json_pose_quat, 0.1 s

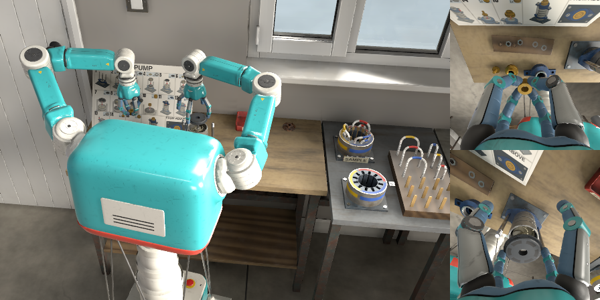R 453 -6 202, 0 1 -100, -13 -99 -1, 107, tips 0 -69 123, 69 0 123, 0 52 126, -61 0 127. L 384 223 205, -1 0 -100, 81 -59 -1, 15, tips 0 14 121, 14 0 121, 0 -14 122, -14 0 122. Camera -933 -469 1247, 74 18 -65, 25 -97 2
{"right": {"position": [0.453, -0.006, 0.202], "rotation": [0.005, -0.998, 0.064, -0.001], "gripper": 0.107, "thumb": [0.000, -0.069, 0.123], "index": [0.069, 0.000, 0.123], "middle": [0.000, 0.052, 0.126], "ring": [-0.061, 0.000, 0.127]}, "left": {"position": [0.384, 0.223, 0.205], "rotation": [0.002, -0.891, -0.455, 0.006], "gripper": 0.015, "thumb": [0.000, 0.014, 0.121], "index": [0.014, 0.000, 0.121], "middle": [0.000, -0.014, 0.122], "ring": [-0.014, 0.000, 0.122]}}

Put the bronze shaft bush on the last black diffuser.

{"right": {"position": [0.451, -0.007, 0.192], "gripper": 0.092, "thumb": [0.000, -0.069, 0.122], "middle": [0.000, 0.039, 0.127], "ring": [-0.047, 0.000, 0.129]}, "left": {"gripper": 0.000, "thumb": [0.000, -0.010, 0.105], "index": [-0.019, -0.001, 0.095], "middle": [-0.001, 0.018, 0.098], "ring": [0.019, -0.001, 0.097]}}
